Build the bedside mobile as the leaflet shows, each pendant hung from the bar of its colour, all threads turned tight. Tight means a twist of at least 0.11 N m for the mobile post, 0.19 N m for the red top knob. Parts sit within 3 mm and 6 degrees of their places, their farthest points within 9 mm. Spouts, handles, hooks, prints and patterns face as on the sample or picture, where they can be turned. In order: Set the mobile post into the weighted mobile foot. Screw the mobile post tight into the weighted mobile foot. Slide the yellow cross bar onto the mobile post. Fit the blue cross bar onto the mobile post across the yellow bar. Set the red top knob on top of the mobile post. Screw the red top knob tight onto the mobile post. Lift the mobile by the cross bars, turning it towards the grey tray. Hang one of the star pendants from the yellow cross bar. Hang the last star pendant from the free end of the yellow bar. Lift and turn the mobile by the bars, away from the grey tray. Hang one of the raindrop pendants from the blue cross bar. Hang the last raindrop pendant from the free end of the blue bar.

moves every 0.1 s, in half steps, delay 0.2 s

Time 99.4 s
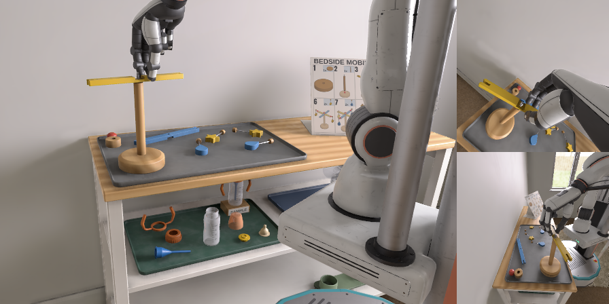C522 R451546494494600501444496583016t520546677i534583678m509583678r486561579l469559573e586480445

hold
Rt502519495i498491497m500491496
Rt500501500i500499500m500499500
Rt500499500i500501500m500501500
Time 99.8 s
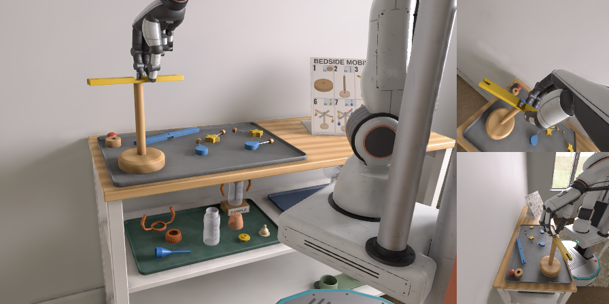C522 R451546494494600501444496583017t520545677i534583678m509584678r486561579l469559573e586480445

Rt500499500i500502500m500502500
Rt500499499i500502499m500502499
Rt500498500i500503500m500502500
Rt501493499i500510500m500508500r500500504l501498503
